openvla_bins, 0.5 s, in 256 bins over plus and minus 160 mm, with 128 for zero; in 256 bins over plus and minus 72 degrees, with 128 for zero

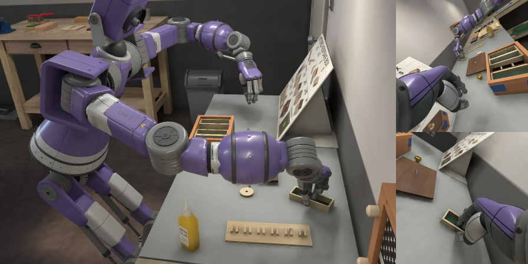R 289 171 980, 9 86 50, 60 -45 66, 14, tips 15 32 124, 24 61 125, 7 61 125, -10 40 66. L 188 -119 1365, 11 95 31, -29 -27 92, 14, tips 15 -32 125, 24 -61 125, 7 -61 125, -10 -40 66. Base. Camera 1507, -6 -89 -46

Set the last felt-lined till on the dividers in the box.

128 129 129 128 128 128 11 128 131 128 128 124 128 128 124 128 128 128 128 128 128 128 128 128 128 37 128 128 128 128 128 128 128 128 128 128 128 128 128 128 128
